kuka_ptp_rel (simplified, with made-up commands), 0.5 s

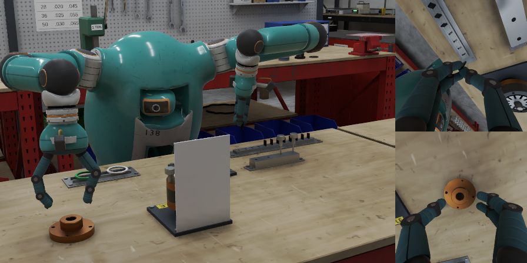R joints 105 71 -73 58 -89 87 -63, 650 -428 937, 14 -5 -99, -26 -96 1, 58, tips 0 -38 145, 12 37 146, -12 37 146. L joints 117 63 -75 112 -61 97 41, 381 129 967, -29 5 -96, 77 -58 -26, 0, tips 0 5 144, 12 -5 146, -12 -2 145. Torso joints 405. Base. Camera 1627 -632 1320, -86 43 -26, 45 89 -2

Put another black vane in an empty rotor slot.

R: PTP_REL {A1 -0.15, A2 -0.11, A3 -0.04, A4 -0.10, A5 0.01, A6 -0.10, A7 -0.03}
R: GRIP(57.8)
L: PTP_REL {A1 6.39, A2 -20.37, A3 -2.43, A4 -22.26, A5 3.28, A6 -1.88, A7 16.77}
